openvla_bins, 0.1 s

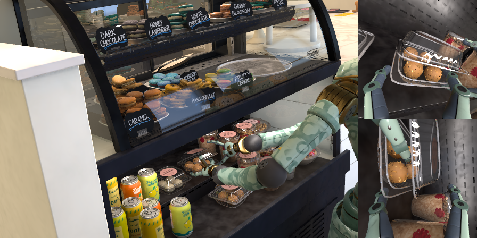R 132 135 1676, -82 26 51, -32 -95 -4, 83, tips 0 -50 97, 0 50 97. L 81 178 1619, -37 -7 93, 78 -57 27, 77, tips 0 44 97, 0 -43 97. Camera 1342, -10 -94 -33

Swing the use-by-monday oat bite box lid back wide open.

131 127 126 128 128 128 255 128 128 128 128 128 128 127 126 127 124 126 129 213 128 124 128 128 133 128
